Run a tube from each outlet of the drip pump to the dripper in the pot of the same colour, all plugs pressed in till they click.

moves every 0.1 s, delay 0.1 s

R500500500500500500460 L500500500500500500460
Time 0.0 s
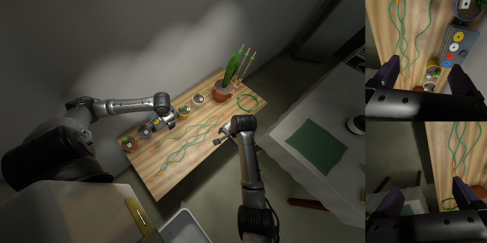C565 R556666300500600500438500579094e555632219 L476674329500600500438500579094e395626318 E551565

R505500495500502500460 L504500497500503500460
R513500486500505500460 L509499492500508500460
R526501473500509500460 L517498484500515500460
R536501463500512500460 L525498477500523500460
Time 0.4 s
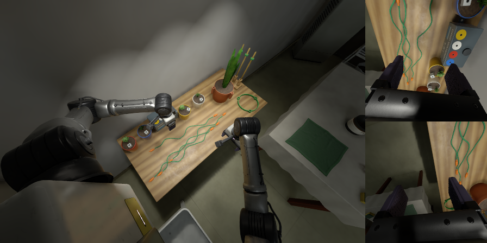C565 R561666294500600500444500583071e558634213 L480674326500600500448500586072e398628319 E551565

R543501456500514500460 L530498473500529500460
R545501454500516500464 L531498472500533500463
R544502455500516500500 L530498473500536500500
R542502456500515500500 L529498474500538500500
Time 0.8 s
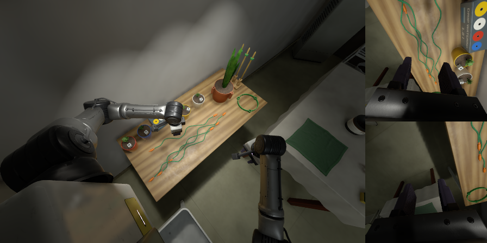C565 R580667274500600501465499593036e565638195 L493673314500600500494500600054e411633321 E551565

R541501458499514500500e516500464 L528497475499538500500
R538500461499513500500 L526498476499537500500
R536501464500513500500 L525498478500537500500
R534501465500512500500 L523498479500538500500
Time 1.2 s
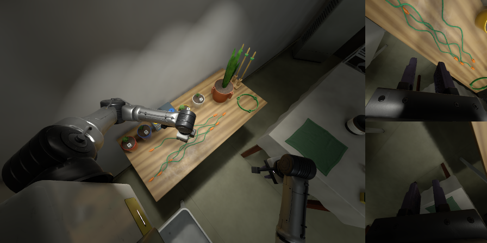C565 R597667257500600500484500599026e571638181 L504672303500600500549500587027e425635323 E551565

R533501466500511500500 L522498480500538500500
R531501468500511500500 L522498481500538500500
R530501469500511500500 L520498482499538500500
R529500470500510500500 L520498482499538500500
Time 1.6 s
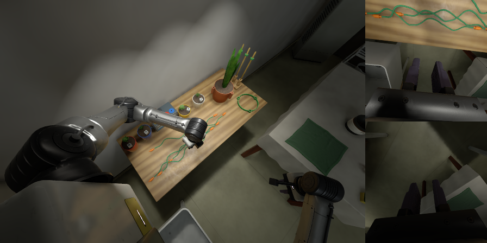C565 R610668242500600500501500600026e574637171 L513671295500600500589500546026e438634325 E551565

R528500471499510500500 L520498483500537500500
R527501471499510500500 L519498483500538500500
R527501472500509499500 L518499483500538500500
R526501473500509499500 L517499484500538500500
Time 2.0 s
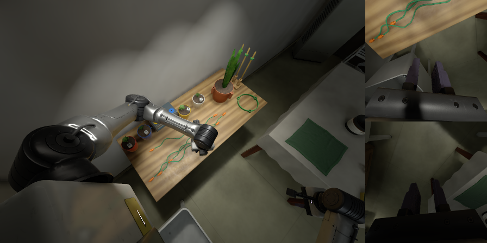C565 R622668230500600500516500599026e576635164 L522671287500600501600501490026e451632326 E551565

R525501474500509500500 L517498484499538500500
R525500475500509500500 L517498485499537500500e524494499
R525500476500508500500 L517498485500538500500e523494498
R524500475500508500500 L516499485500538500500
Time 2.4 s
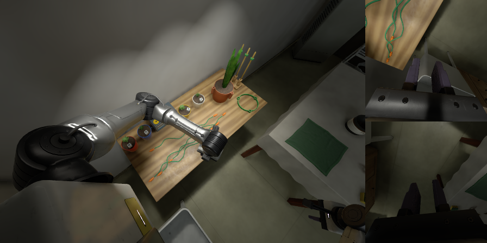C565 R633668218500600500529500596026e578632159 L529670280499600500578501438026e462629326 E551565

R523500476500508500500 L516499486500538499500
R522501477500508500500 L515499487499538500500
R522501477500508499500 L515498486499538500500
R522500477500508499500 L516498487500538500500
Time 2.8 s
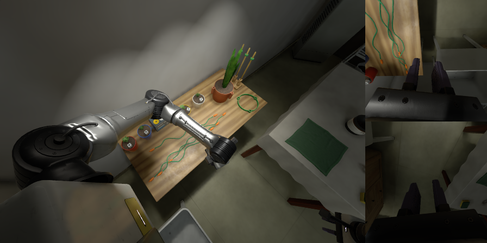C565 R643669208500600500540500592026e580630156 L536670274500600500532500405026e472624325 E551565

R521500478500508500500 L515499486500538500500
R521500479500507500500e509490495 L515499487500538500500
R520500480500507500500 L514498488500537500500
R519500480500507500500 L513498488499535500500
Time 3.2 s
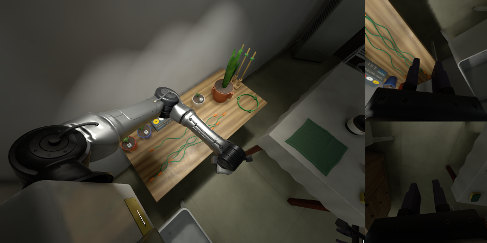C565 R652668198500600500550500586026e583625154 L542669268500600501476500403026e482619324 E551565

R516500484500505500500 L510499490499529500500
R511501489499504499500 L507500494500521500500
R505500494 L504499497500512499500
R502500498500501500500
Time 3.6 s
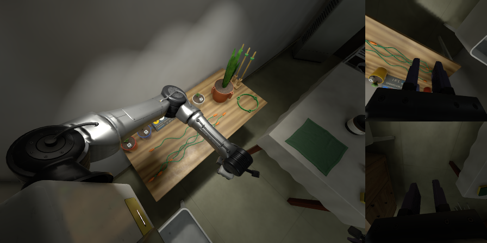C565 R657668193500600500556500583026e585623154 L545668265500600500446500416026e488616322 E551565

L500500500
hold
hold
B500500502
B500500509
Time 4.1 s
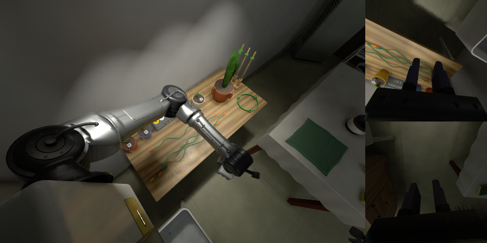C565 R657668193500600500556500583026e585623155 L546668265501600500445500416026e487616323 E551565

B500501518
B500501528
B500501537
L500500500 B500501544
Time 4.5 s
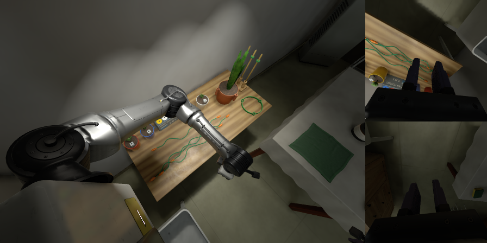C565 R657669193500600500556500583026e586623156 L545668265501600500445500416026e486616323 E551565

B500501552
B500502559
B500502565
B501502570
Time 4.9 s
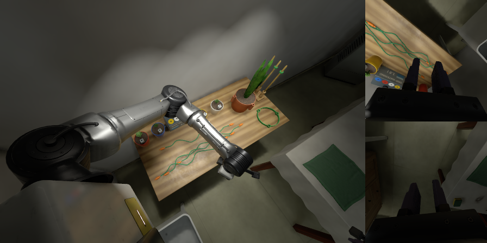C565 R657668193500600500556500583026e587623158 L546668265501600500445500416026e484616323 E551565

B501502574
B500502578
B501502580
B501502581
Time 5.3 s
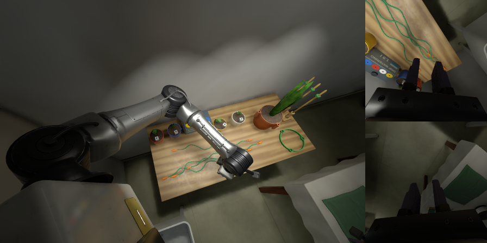C565 R657669193500600500556500583026e587623158 L545668265501600500445500416026e484616323 E551565

B501503581
B501502581
B501502579
B502502575
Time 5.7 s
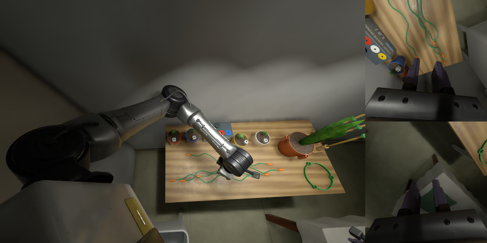C565 R657669193500600500556500583026e587623158 L546668265501600500445500416026e484616323 E551565

B502502572
B501502567
B501501561
B501500554
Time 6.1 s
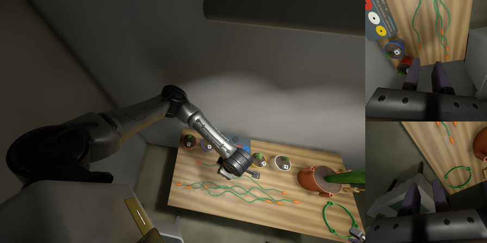C565 R657669193500600500556500583026e587623157 L545668265501600500445500416026e485616323 E551565

B501501548
B501501540
B501500531
B500500522
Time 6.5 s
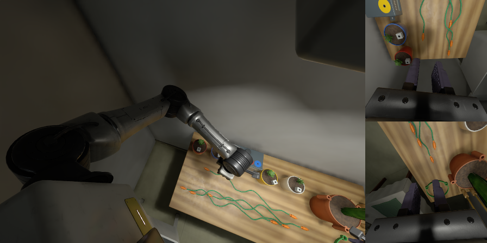C565 R657669193500600500556500583026e586623155 L545669265500600500445500416026e486616323 E551565

B500501513
hold
hold
hold
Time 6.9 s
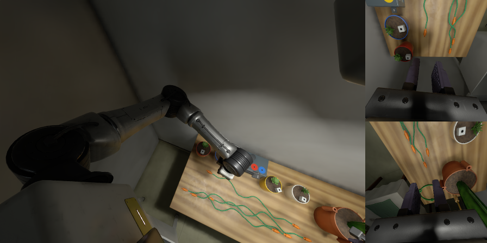C565 R657669193500600500556500583026e585623154 L545669265501600500445500416026e487616322 E551565

hold
hold
hold
hold
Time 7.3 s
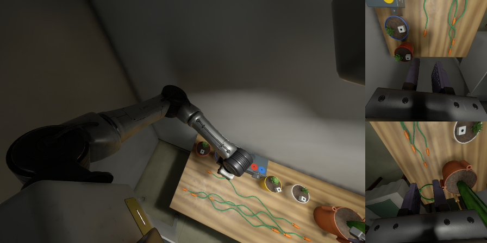C565 R657668193500600500556500583026e585623154 L546668265501600500445500416026e487616322 E551565

R500502500 L500502500
R500505500e500505500 L500505500e500505500
R500510500e500511500 L500510500e500511500
R500515500e500516500 L499515500e500516500
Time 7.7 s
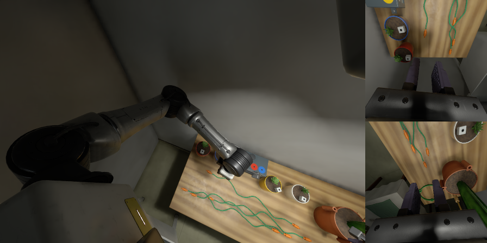C565 R657669193500600500556500583026e585623154 L546669265501600500445500416026e487616322 E551565

R500519500e500519500 L500519500e500519500
R500523500e500521500 L500523500e500521500
R500526500e499522501 L500526500e500523499
R500525500e499522501 L500525500e499523499
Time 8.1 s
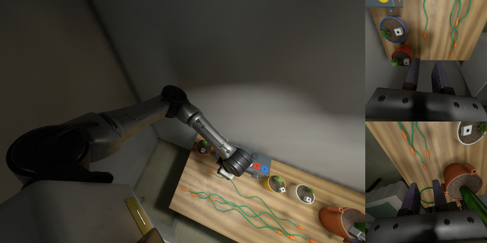C565 R657670193500600500556500583026e585623155 L546670265501600500445500416026e487616322 E551565

R500522500e500521500 L500522500e500521500
R500520500e500521499 L500520499e500520500
R500520500e500521500 L500520500e500521500
R500519500e500521500 L500519500e500521500
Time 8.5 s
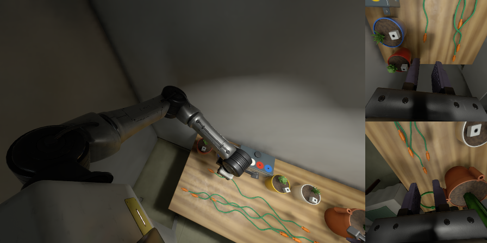C565 R657670193500600500556500583026e585623155 L546670265501600500445500416026e487616322 E551565

R500520500e500521500 L500520500e500521500
R500521500e500521500 L500521500e500521500
R500521500e500520500 L500521500e500520500
R500520500e500520500 L499520500e500520500
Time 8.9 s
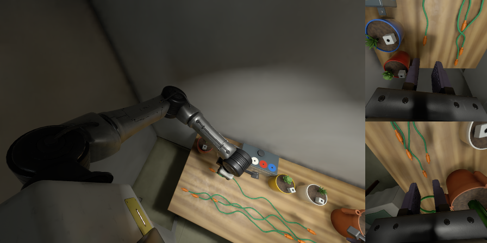C565 R657670193500600500556500583026e585623155 L546670265500600500445500416026e487616322 E551565

R500520500e500520500 L500520500e500520500
R500519500e500520500 L500520500e500520500
R500520500e500520500 L500520500e500520500
R500519500e500520500 L500519500e500520500
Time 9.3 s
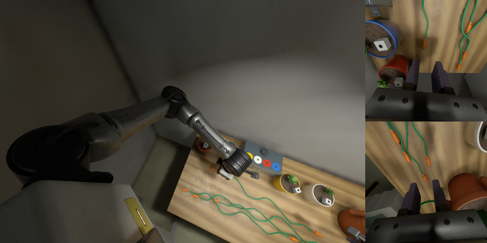C565 R657670193500600500556500583026e585623155 L545670265501600500445500416026e487616322 E551565

R500520500e500520500 L500519500e500520500
R500520500e500520500 L500520500e500520500
R500519500e500520500 L500520500e500520500
R500519500e500520500 L500519500e500520500
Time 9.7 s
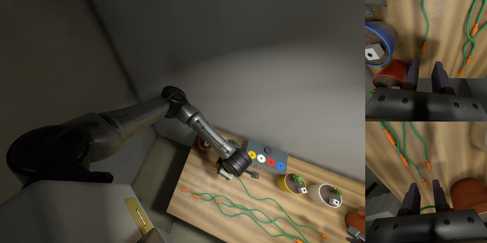C565 R657670193500600500556500583026e585623155 L546670265500600500445500416026e487616322 E551565

R500520500e500520500 L500519500e500519500
R500520500e500519500 L500520500e500519500
R500519500e501519500 L500519500e500519500
R500518500e501519499 L500518500e500519500
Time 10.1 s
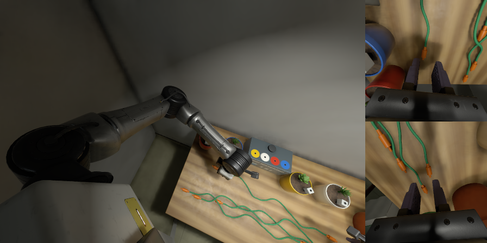C565 R657670193500600500556500583026e585623155 L546670265500600500445500416026e487616322 E551565

R500515500e501519499 L500515500e501518501
R500510500e501515499 L500510500e501514501
R500505500e501508499 L500505500e501507501
hold
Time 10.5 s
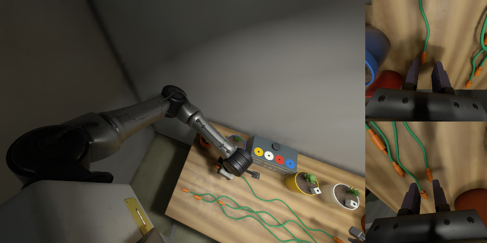C565 R657668193500600500556500583026e585623154 L545668265500600500445500416026e488615323 E551565

hold
hold
hold
R500501500 L500501500 E495503
E483511
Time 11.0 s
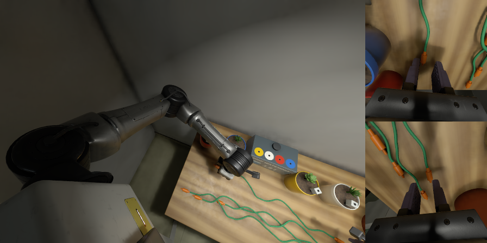C565 R657668194500600500556500583026e586623155 L545668265501600500446500416026e487615323 E551565

E472518
E474517
hold
hold
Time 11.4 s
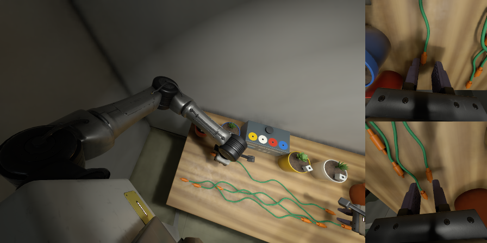C569 R660667211500600500547500588026e593622165 L542667271501600500454500411026e478614322 E545569

hold
hold
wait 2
R499506502500499500500 L499506501
R498513504 L498513502
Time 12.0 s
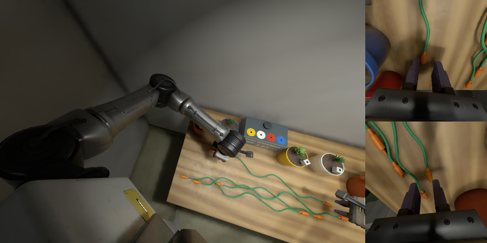C569 R660667213500600500546500589026e593622166 L541667271501600500455500411026e477614322 E545569

R497523506500498500500 L497522504500499501500
R498529506500498500500 L497528504
R499527503 L498527502
R500521501 L500522500
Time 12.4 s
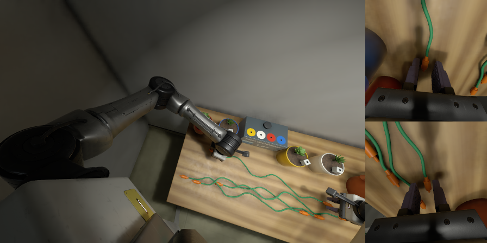C569 R660678215500600500544500590026e592624170 L540677273500600500456500410026e475618320 E545569

R500514499 L500515499
R500509500 L500509500
R500505501 L500504500
R500502501 L500502500
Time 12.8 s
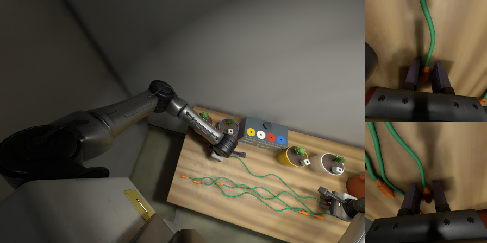C569 R660683215500600500544500590026e591624172 L540683273500600500456500410026e475620319 E545569

hold
R500502501500500500474 L500502500500500500474
hold
hold
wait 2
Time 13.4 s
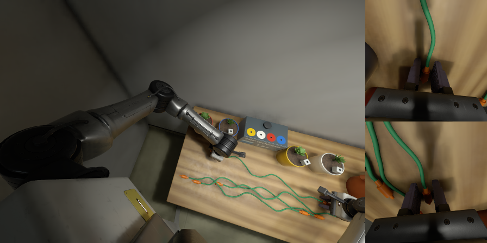C569 R660683215500600500544500590023e591624172 L540683273500600500456500410015e475620319 E545569

hold
hold
R499502499
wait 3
Re503496496
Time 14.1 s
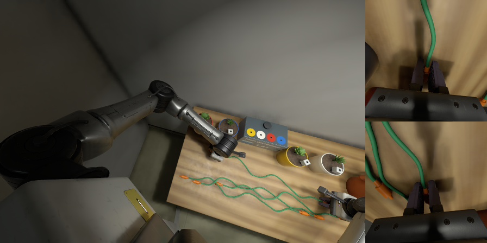C569 R660683215500600500544500590013e591624172 L540683273500600500456500410013e475620319 E545569

Re505493494
R499500499 L500501500
R499491499e504495492 L500494500
R499478499500501501500 L500485500500499499500
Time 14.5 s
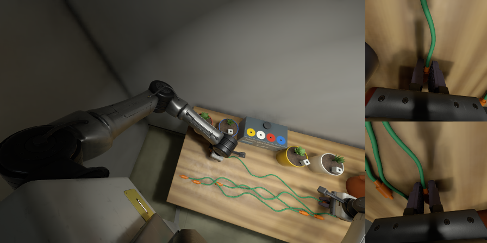C569 R659682215500600500544500590013e593622169 L540682273500600500456500410013e475620319 E545569

R500463501503507505500 L501475499498498496500
R499456502506513509500 L502470500496497492500
R498459502508518512500 L502472500495495490500
R498466502509520513500 L502477499495494489500
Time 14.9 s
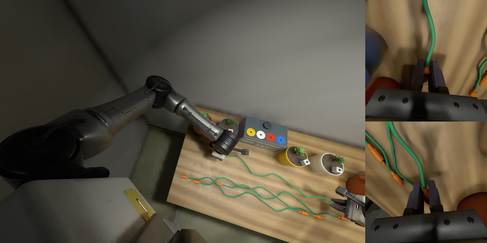C569 R659665215489599509559499581013e596618166 L541670273510599496460500408013e471617324 E545569

R498468502510520513500 L503479498495494487500
R498467503511521512500 L503478499495494487500
R498467505513521511500 L502477500495494487500
R496468507514520510500 L503476500496494486500
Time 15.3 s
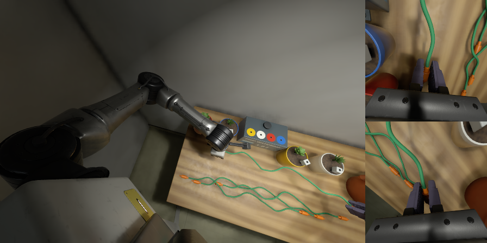C569 R658650217478593530581500558013e596617165 L542661272530595490469500405013e464616327 E545569

R492472510514520508500 L503476500496494486500e483504503
R487479515515520507500 L504475501496494486500
R480488521516520507500e480526492 L504475501497493486500
R474494527516520506500 L505476503497493485500
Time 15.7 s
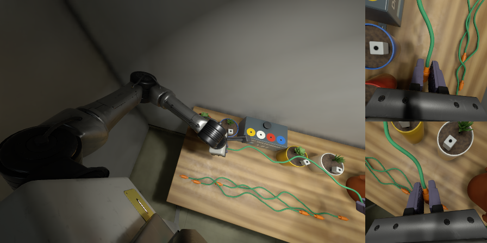C569 R653641223482581556595500531013e591625162 L544650273550586489478500402013e457617329 E545569

R469498532517520504500 L506482502497493484500
R465499535518520503500 L507488504498492484500
R461499537518520502500 L507494504498491484500
R460498539518520500500 L508496504499491483500
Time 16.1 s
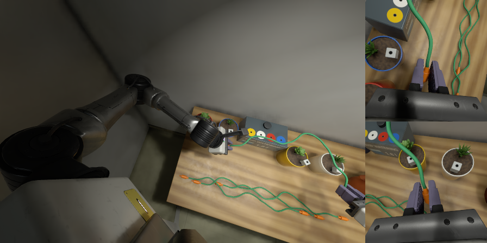C569 R638640238499563578600500501013e574642164 L547644274570571493490500400013e451622327 E545569

R458498541517519499500 L507498504500491483500
R457497541517518498500 L507498505500491483500
R456497541517517497500 L507497506500491483500
R456498541515515496500 L507497505501491483500
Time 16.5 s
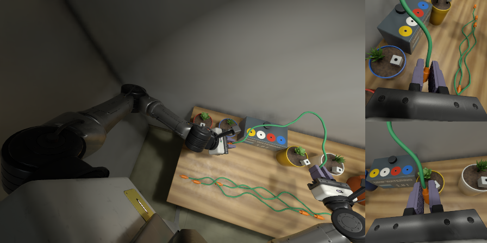C569 R620638255524541588597500474013e548655174 L550642276586551503503500400013e444631321 E545569

R456501541514513495500 L507497505502490484500
R458503541513512494500 L507497506502490484500
R465507542513512494500 L508497506503489483500
R475509543513511494500e459497524 L508497507504487481500
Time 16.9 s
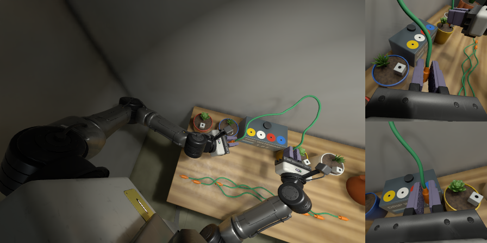C569 R603640274543520588590500456013e520658189 L553641279594529518519500402013e439641310 E545569

R491511535513508493500e486498510 L508496507505486481500
R505510524511506493500e507500500 L509496507506487483500
R510508514507503496500e516501496 L507497505505489487500e500518466
R508506509504501498500e515501496 L504498504503493492500e500512476
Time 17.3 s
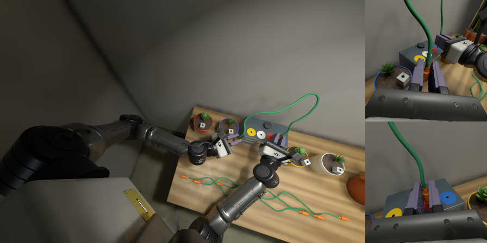C569 R602644285552502585585500448013e519658192 L556640282593504537537500407013e438651294 E545569

R503504504502500499500e508500497 L501499502502496496500e500505488
hold
R500500500 L500500500500500500500
hold
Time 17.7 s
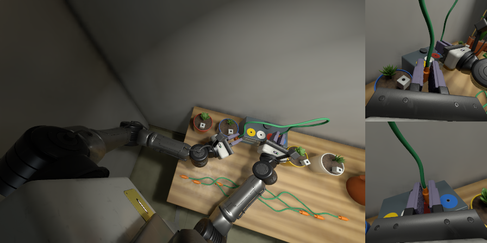C569 R603645286553500585585500447013e521658191 L557640282592500540540500408013e438652291 E545569

hold
hold
hold
hold
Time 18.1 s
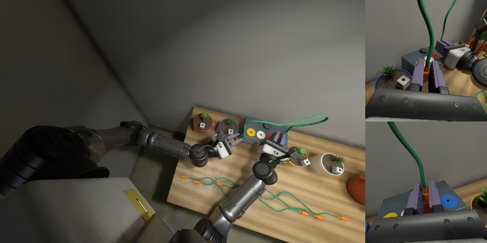C569 R603645286553500585585500447013e521658191 L557640282592500540540500408013e438652291 E545569

hold
hold
R506500497 L497500507
R514500493 L494500515
